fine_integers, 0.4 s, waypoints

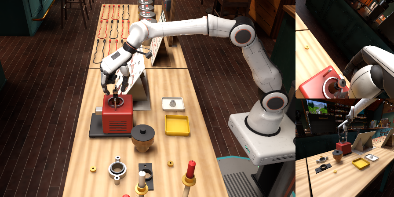R 762 -175 1008, 1 0 -100, 98 22 1, 33, tips 21 27 177, 22 101 178, 9 62 106, -14 57 94, -30 55 84. Base. Camera 883 919 1780, -20 -78 -60, -98 22 4
76230,-17510,100803,19555,24450,62,3308,2139,2706,17718,2178,10118,17822,873,6170,10553,-1416,5688,9393,-3047,5537,8437,0,0,0

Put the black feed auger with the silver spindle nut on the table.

76236,-17565,100549,19566,24494,4,2928,2092,3104,17691,2154,10144,17823,865,6168,10561,-1394,5698,9337,-2963,5536,8453,-2,26,4
